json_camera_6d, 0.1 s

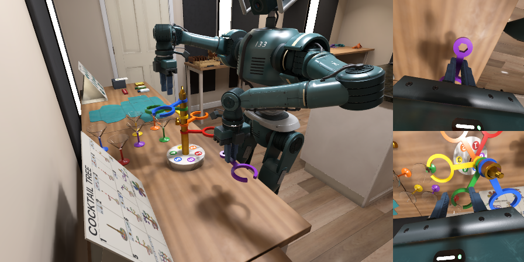R -120 -165 885, 0 89 45, 53 38 -76, 46. L 116 92 751, 2 89 45, 90 -21 38, 13. Base. Camera 566, -2 -89 -46
{"right": {"position": [-0.120, -0.165, 0.885], "rotation": [0.851, -0.234, 0.470, 0.525, 0.381, -0.761], "gripper": 0.046}, "left": {"position": [0.116, 0.092, 0.751], "rotation": [-0.428, -0.398, 0.811, 0.904, -0.207, 0.375], "gripper": 0.013}, "base": [0.000, 0.000, 0.000]}

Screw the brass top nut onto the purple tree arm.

{"right": {"position": [-0.127, -0.174, 0.945], "rotation": [0.899, -0.199, 0.390, 0.437, 0.406, -0.802], "gripper": 0.046}, "left": {"position": [0.090, 0.038, 0.752], "rotation": [-0.429, -0.402, 0.809, 0.903, -0.212, 0.373], "gripper": 0.000}, "base": [0.000, 0.000, 0.000]}
